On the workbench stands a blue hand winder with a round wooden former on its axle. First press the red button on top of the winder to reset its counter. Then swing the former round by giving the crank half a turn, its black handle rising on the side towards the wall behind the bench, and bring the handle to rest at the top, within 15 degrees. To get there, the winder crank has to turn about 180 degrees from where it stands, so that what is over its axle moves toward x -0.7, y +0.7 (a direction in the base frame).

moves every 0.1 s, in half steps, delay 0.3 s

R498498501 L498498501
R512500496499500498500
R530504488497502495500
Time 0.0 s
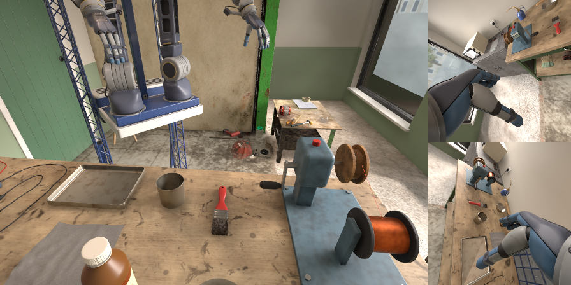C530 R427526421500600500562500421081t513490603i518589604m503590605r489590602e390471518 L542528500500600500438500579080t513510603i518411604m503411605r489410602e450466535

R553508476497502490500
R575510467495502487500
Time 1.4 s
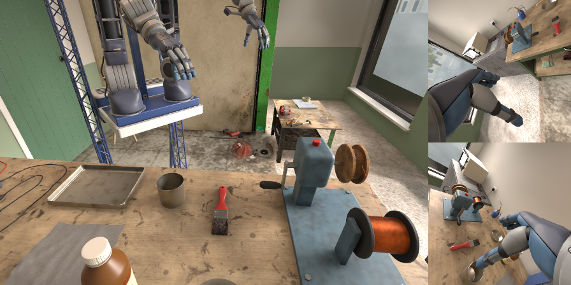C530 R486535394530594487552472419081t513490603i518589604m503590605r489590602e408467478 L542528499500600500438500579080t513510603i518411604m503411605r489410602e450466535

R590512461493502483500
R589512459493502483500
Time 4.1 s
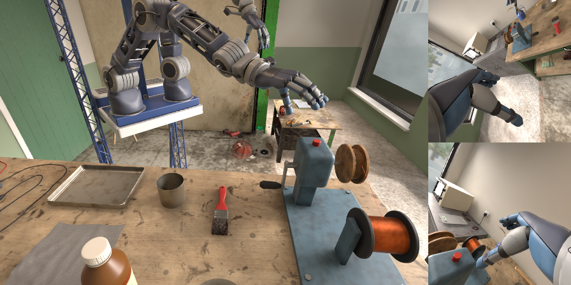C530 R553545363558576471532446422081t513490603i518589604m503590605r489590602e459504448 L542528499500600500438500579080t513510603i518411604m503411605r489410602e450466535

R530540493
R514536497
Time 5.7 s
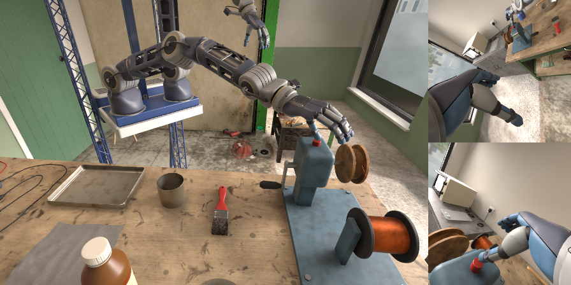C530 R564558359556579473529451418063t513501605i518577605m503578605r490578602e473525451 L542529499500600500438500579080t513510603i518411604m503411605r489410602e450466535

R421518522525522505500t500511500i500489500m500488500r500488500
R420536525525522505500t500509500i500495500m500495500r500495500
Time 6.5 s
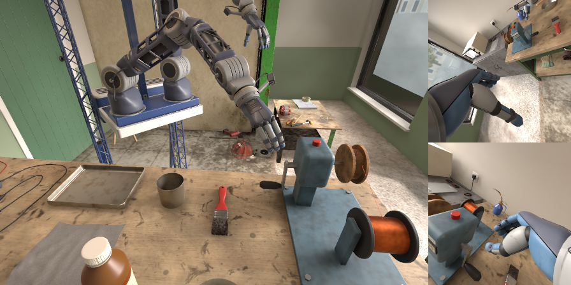C530 R535572368546588487501485401028t513519605i518559605m503560605r490559602e474512468 L542528500500600500438500579080t513510603i518411604m503411605r489410602e450466535

R507592512513512502500
R514590506
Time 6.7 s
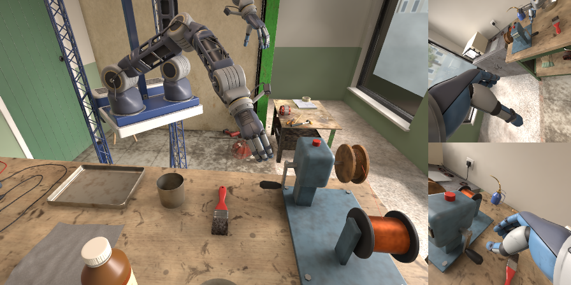C530 R533581370543590491493494400025t513520605i518558605m503559605r490559602e477517469 L542528500500600500438500579080t513510603i518411604m503411605r489410602e450466535

R522580502
R525568500502500499500
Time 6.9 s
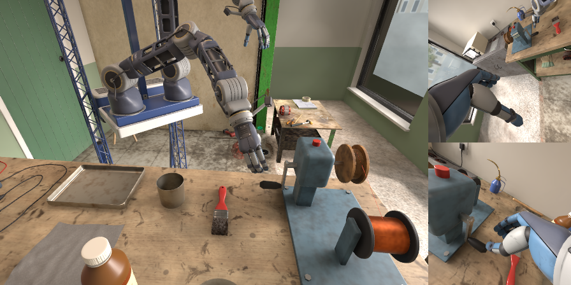C530 R533592371542591494488499401026t513520605i518558605m503559605r490559602e480523469 L542528499500600500438500579080t513510603i518411604m503411605r489410602e450466535

R523552501
R519542501500500500500
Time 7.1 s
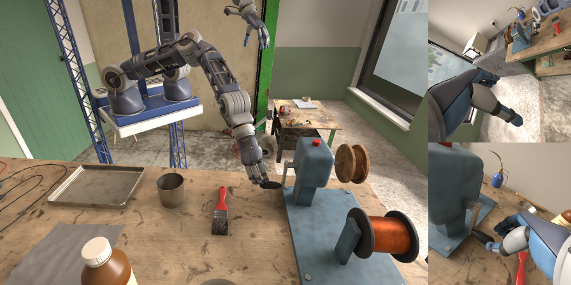C530 R536602371542591494488499401026t513520605i518558605m503559605r490559602e482530467 L542528499500600500438500579080t513510603i518411604m503411605r489410602e450466535

R513528500
R506518499
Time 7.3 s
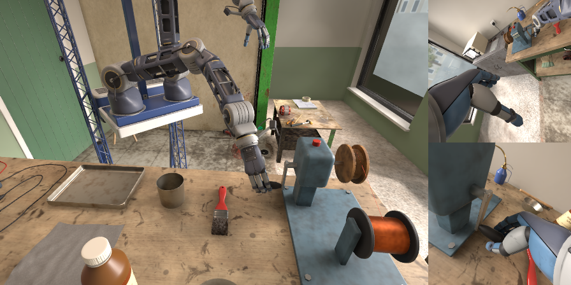C530 R538608371542591495488500401026t513520605i518559605m503559606r490559602e483536466 L542528499500600500438500579080t513510603i518411604m503411605r489410602e450466535

R502506499
hold
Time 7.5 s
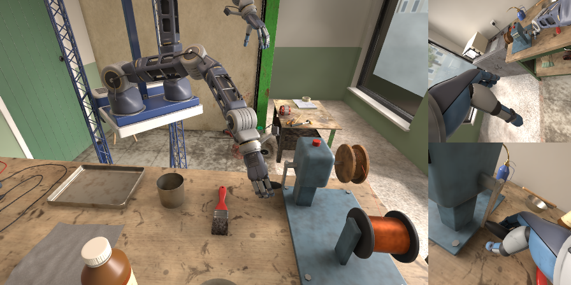C530 R540612371542591495488500401026t513520605i518559605m503559605r490559602e484540465 L542528500500600500438500579080t513510603i518411604m503411605r489410602e450466535

hold
hold
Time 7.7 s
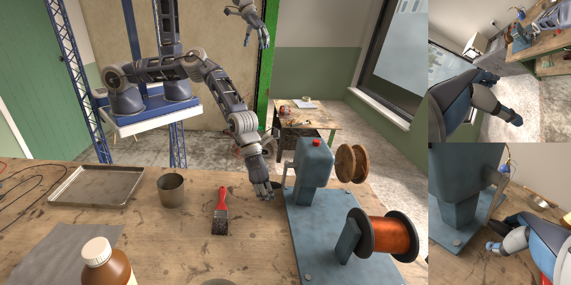C530 R541613371542591495488500401026t513520605i518559605m503559605r490559602e484541465 L542528500500600500438500579080t513510603i518411604m503411605r489410602e450466535

Rt500505500i500494500m500494500r500494500
hold
Rt500505500i500494500m500494500r500494500
Rt500505500i500494500m500494500r500494500
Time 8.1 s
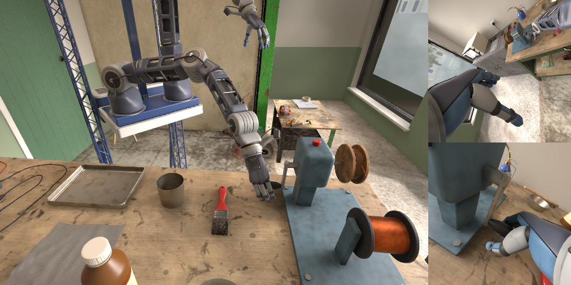C530 R541613371542591495488500401026t513520605i518558605m503559605r490559602e484541465 L542528500500600500438500579080t513510603i518411604m503411605r489410602e450466535

Rt500505500i500494500m500494500r500494500
Rt500505500i500494500m500494500r500494500
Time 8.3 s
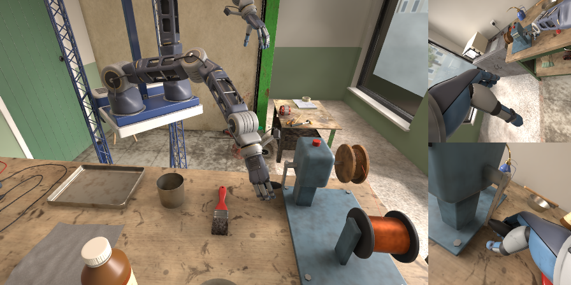C530 R541613371542591495488500401017t513524605i518554606m503554606r490554602e484541465 L542528500500600500438500579080t513510603i518411604m503411605r489410602e450466535

Rt500505500i500494500m500494500r500494500
Rt500505500i500497500m500494500r500494500
